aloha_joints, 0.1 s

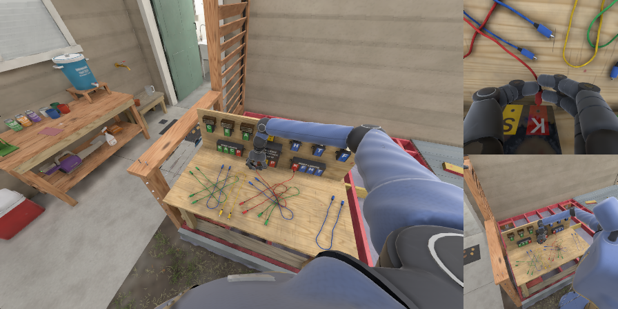R joints 66 46 -87 89 -74 -19 73, 773 -330 64, 5 -2 -100, 54 84 1, 0, tips 0 -15 159, 15 4 160, -15 12 161. Torso joints 917. Camera 137 -25 914, 68 -15 -72, -21 -98 0
[1.155, 0.795, -1.512, 1.558, -1.291, -0.337, 1.279, 0.00, 0.000, -0.015, 0.159, 0.015, 0.004, 0.160, -0.015, 0.012, 0.161, 0.917]

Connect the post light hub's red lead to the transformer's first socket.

[1.157, 0.792, -1.511, 1.545, -1.290, -0.334, 1.270, 0.00, 0.000, -0.008, 0.155, 0.015, -0.001, 0.157, -0.015, 0.004, 0.157, 0.917]
